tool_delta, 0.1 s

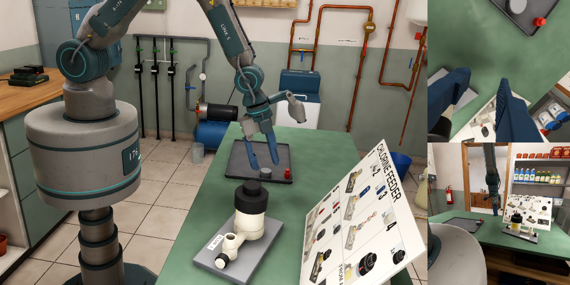R 184 446 901, 33 94 -9, 94 -31 15, 45. Camera 1386, 1 40 92, 100 -3 0

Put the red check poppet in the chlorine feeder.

R536515516491499456500
